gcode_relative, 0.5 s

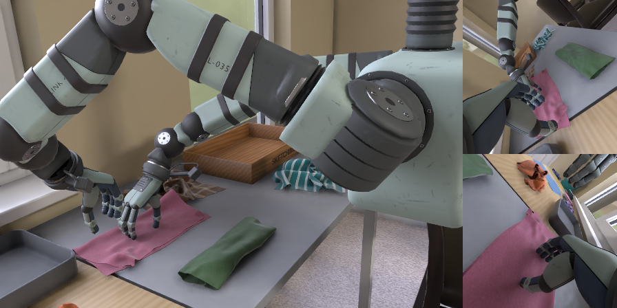R 589 93 754, 2 4 -100, 11 99 4, 51, tips 12 7 104, 18 71 105, 3 71 105, -10 72 102. L 511 250 870, 1 -6 -100, -17 98 -6, 40, tips 13 -13 104, 18 -66 105, 3 -66 105, -10 -66 102. Base. Camera -79 681 1223, 55 -77 -33, -82 -57 -4

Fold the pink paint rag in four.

T1 G91 G1 X0.1 Y0.3 Z-3.6 A0.0 B0.0 C0.0 S51.7
T1 M100 (thumb) 0.1 -1.2 0.0
T1 M100 (ring) 0.0 -1.2 0.0
T2 G91 G1 X-0.4 Y0.1 Z0.5 A0.0 B0.0 C0.0 S40.1
